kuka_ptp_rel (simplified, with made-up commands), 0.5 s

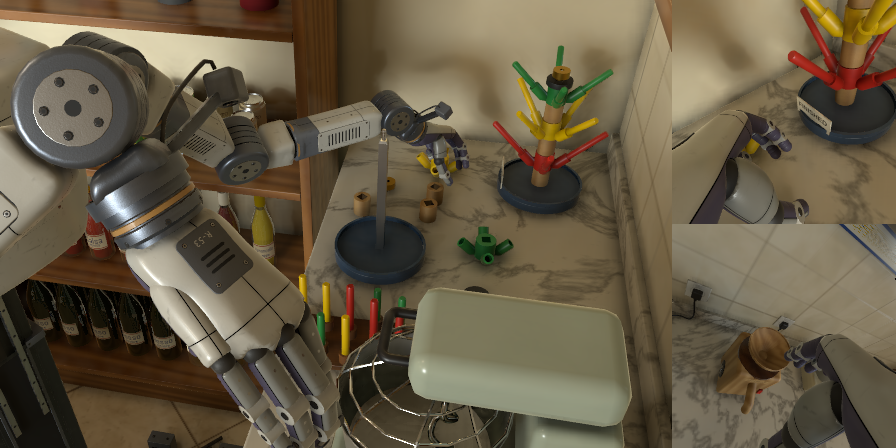R joints 102 22 -63 82 -116 102 -128, 618 -87 555, 0 0 -100, 100 0 0, 96, tips 15 -12 123, 21 106 124, 4 106 125, -13 107 122, -28 104 102. L joints -1 40 55 57 21 -46 44, 320 855 75, 47 4 -88, 9 -100 0, 54, tips 15 -13 124, 24 -81 126, 6 -81 125, -10 -40 66, -22 -39 59. Torso joints 879. Base. Camera 859 -326 969, -45 63 -63, 82 58 -1

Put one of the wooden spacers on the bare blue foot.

R: PTP_REL {A1 0.02, A2 0.15, A3 0.08, A4 0.31, A5 0.07, A6 0.12, A7 0.13}
L: PTP_REL {A1 -7.48, A2 -5.74, A3 6.19, A4 8.45, A5 6.38, A6 0.98, A7 -2.63}
L: GRIP(53.7)
